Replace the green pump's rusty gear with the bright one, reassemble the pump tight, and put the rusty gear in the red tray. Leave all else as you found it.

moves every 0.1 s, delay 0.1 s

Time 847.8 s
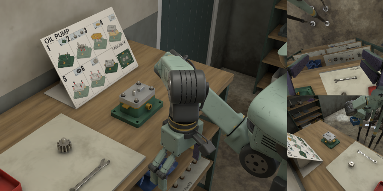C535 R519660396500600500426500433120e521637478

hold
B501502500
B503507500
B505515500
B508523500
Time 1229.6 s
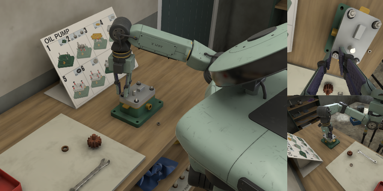C535 R478685520500600500599500484019e563652502

R500500499500443500500e501500500
R500500500500443500500e501498499
R501500500500443500500e501501500
R500500500500443500500e501499499
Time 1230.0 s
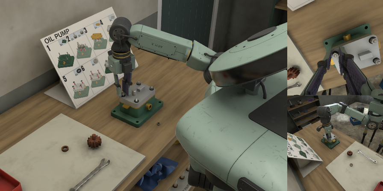C535 R479685520500600500578500563019e563652502

R500500500500443500500
R500500500500443500500e501498499
R500500500500442500500
R500500500500443500500e501498499
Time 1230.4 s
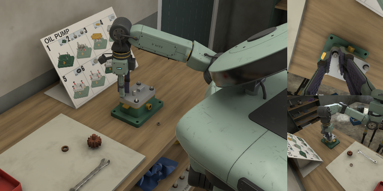C535 R479685520500600500506500600019e563652502

R500500500500443500500e501498499
R501500500500443500500e501501500
R501500500500442500500e501500500
R500501500500442500500
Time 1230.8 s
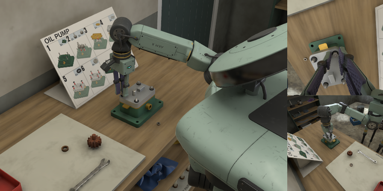C535 R479685520500600500429500570019e563652502

R500500500500444500500e500497499
R499500500500444500500
R500499501500443500500e500497499
R500500501500445500500e500497499
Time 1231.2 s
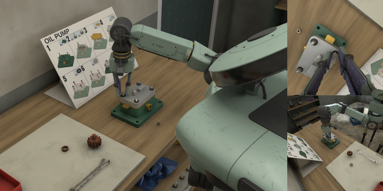C535 R479685520500600500400500495019e563653502

R500500500500453500500
R500500500500464500500
R500501500500479500500
hold
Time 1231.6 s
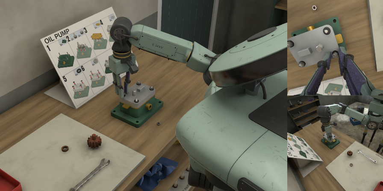C535 R479686520500600500422500437019e563654503

hold
hold
R500499500500498500500e500494498
R500499500500496500481e501492497
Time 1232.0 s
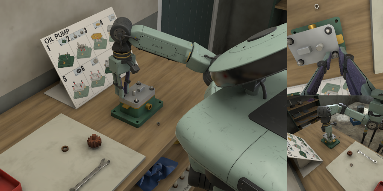C535 R479686520500600500424500435019e562655503

Re501495498
R500500501500499500500
hold
R500500500
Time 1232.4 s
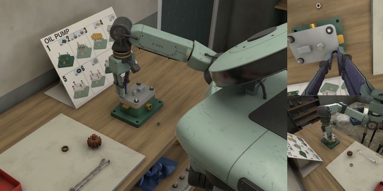C535 R479685520500600500426500432012e563652502

hold
R500500500500504500500
R500500500500523500500
R500500500500544500500
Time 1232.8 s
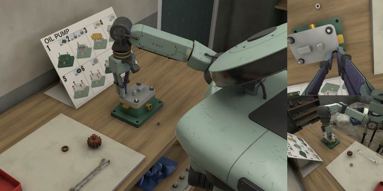C535 R479685520500600500422500437011e563652502

R500500500500554500500
R500500500500557500500
R500500500500556500500
R500500500500557500500e501490495
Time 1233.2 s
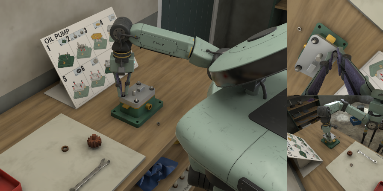C535 R479685520500600500401500511011e564647500

R500500500500557500500e500493497
R499500500500557500500e499500500
R499500500500557500500e499498499
R499500500500556500500e499502501
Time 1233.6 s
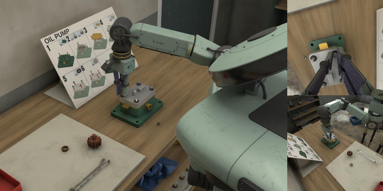C535 R479685520500600500442500581011e564644498

R500500500500556500500
R499500500500557500500e499501501
R499500500500558500500e499499500
R499500500500558500500e499503502
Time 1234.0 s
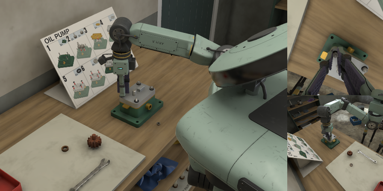C535 R479685520500600500520500598011e564643498

R500500500500558500500e500498499
R500500500500557500500e499502501
R500500500500557500500e500498499
R500500500500556500500e499501501
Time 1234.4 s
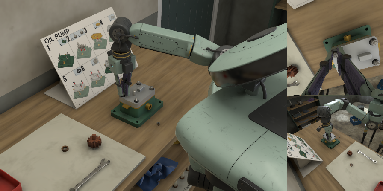C535 R479685520500600500586500550011e564643498

R500500500500558500500e500498499
R500500500500557500500e499502501
R500500500500557500500e500498499
R500500500500557500500e500501501
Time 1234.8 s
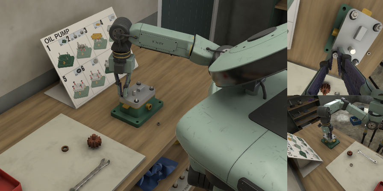C535 R478686520500600500595500470011e564643498

R500500500500557500500e500497499
R500500500500556500500e500498499
R500500500500549500500e500500500
R500500500500540500510
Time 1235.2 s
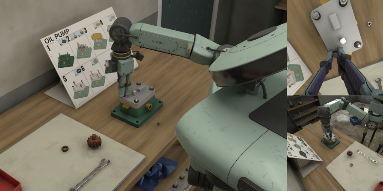C535 R479686520500600500543500410011e564642498

R500500500500524500508
hold
hold
R500500501500496500500
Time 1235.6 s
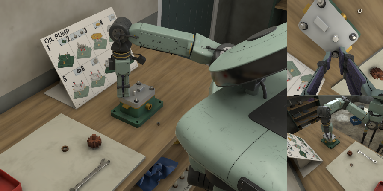C535 R478686520500600500516500401019e564641497

R500500500500477500500
R500500500500456500500
R500501500500445500500e497521510
R500500500500443500500
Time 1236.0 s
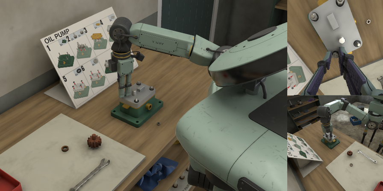C535 R479685520500600500555500417019e564644499

R499500500500443500500
R500500499500443500500
R500501499500444500500e499504502
R500500500500444500500
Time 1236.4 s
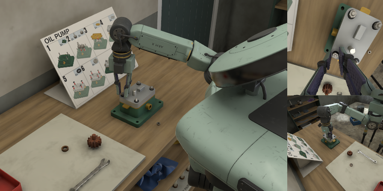C535 R479686520500600500599500486019e563652502

R500499500500443500500e499499500
R500500500500444500500e500499500
R500500500501444500500e500500500
R500500499500443500500e500498499
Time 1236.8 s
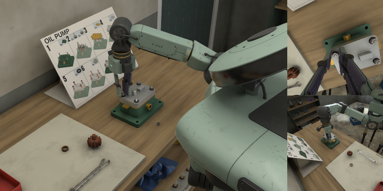C535 R479686520500600500578500563019e563652502

R500501500500442500500
R500500500500442500500e501498499
R500500500500442500500
R501500500500443500500e501498499
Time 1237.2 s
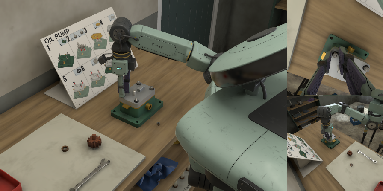C535 R478686520500600500504500600019e563652502

R500500500500444500500e501498499
R500500500500443500500e500500500
R500500500500443500500e500499500
R500500501500443500500
